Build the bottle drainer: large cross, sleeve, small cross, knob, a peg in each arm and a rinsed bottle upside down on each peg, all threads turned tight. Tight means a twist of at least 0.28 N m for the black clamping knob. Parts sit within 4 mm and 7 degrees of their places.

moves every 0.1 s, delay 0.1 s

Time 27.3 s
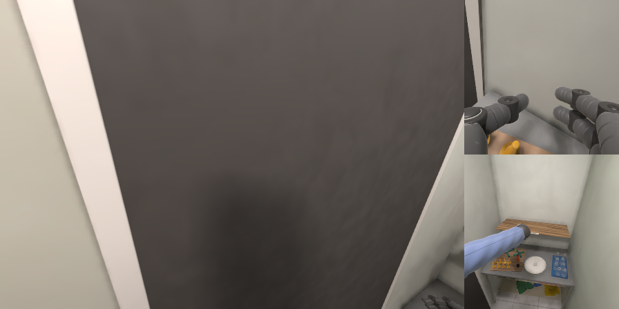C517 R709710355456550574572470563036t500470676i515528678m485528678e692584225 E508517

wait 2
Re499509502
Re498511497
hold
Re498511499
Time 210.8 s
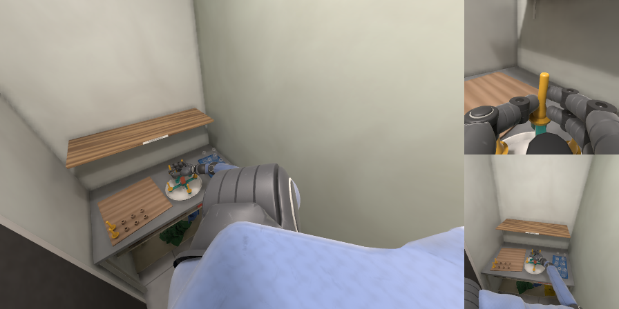C538 R388699458405523522521496598007t500486675i515514678m485517677e556648377 E423538

R500504498t500509496i500492497m500492498
R500498498t500501500i500500501m500500501
R500497499t500499500i500501500m500501500
Rt500498500i500503500m500503500
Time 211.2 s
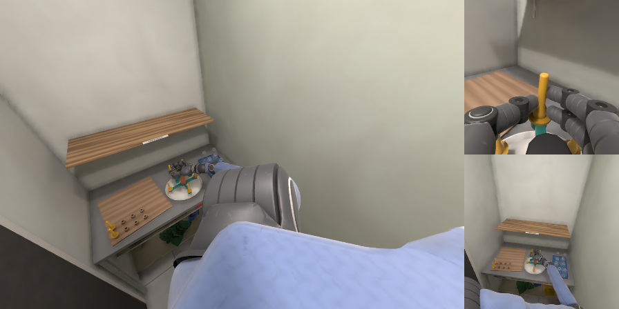C538 R389698457406525522521497598010t500484676i515515678m485518678e557648376 E423538

Rt500497499i500504499m500504499
R500497498t500492500i500509500m500509500
R502497497t500490500i500508500m500510500
R505496497t500493501m500506501
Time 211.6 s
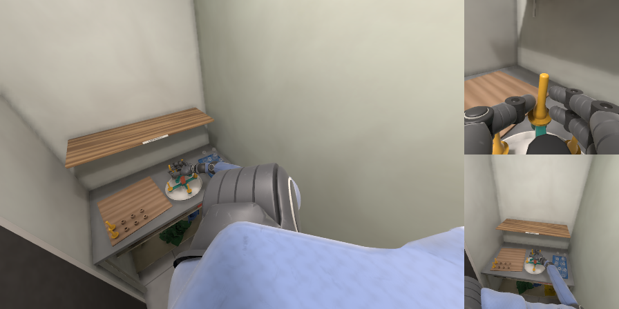C538 R389698456406525522521497598026t500476676i515523678m485526677e558648376 E423538

R511493497i500503500m500500501
R517488495
R524476491e525487498
R524468486e529484497
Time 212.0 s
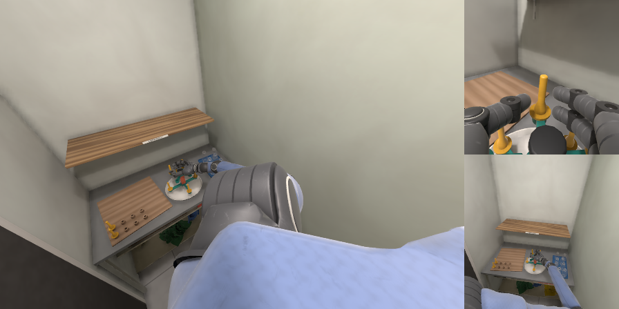C538 R395694455406525522522497598030t500473676i515525678m485526678e562646374 E423538

R506481471500498501500e515496494
R485499457500496502500e498511490
R473510452500496503500e489519489
R470513453500496502500
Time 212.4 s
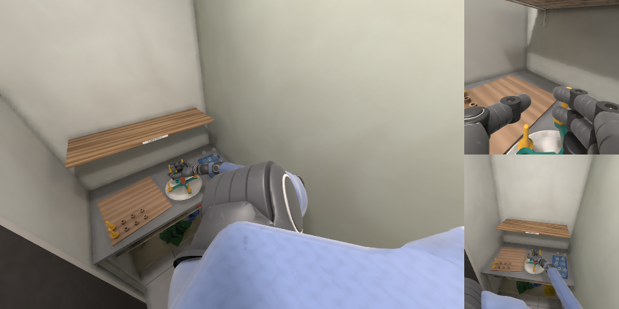C538 R394689441405524518518497598030t500473676i515525678m485526678e569644371 E423538

R471513453500495502500
R472513452499495502500
R472513451499496502500e482519489
R472514453500496502500
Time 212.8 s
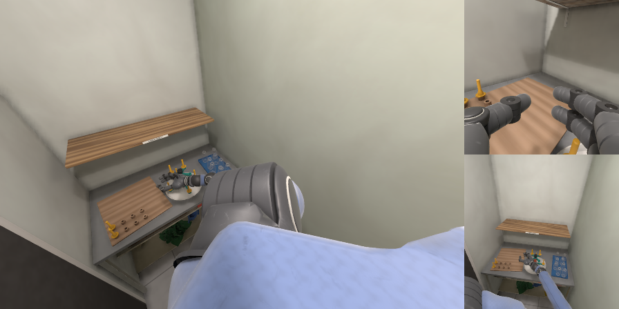C538 R381696420403521512512499599030t500473676i515525678m485526678e563653366 E423538

R472516453500495501500
R473519453500496501500
R473519455500496502500e478519487
R473521454499496502500e477518488
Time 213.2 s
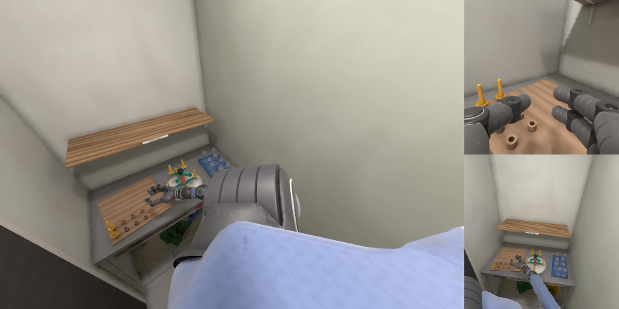C538 R368705400402519507507499600030t500473676i515525678m485526678e555663360 E423538

R474522456499496501500e476518486
R474522456500496501500e475519484
R474522456500496502500e474518484
R474523456500496502500
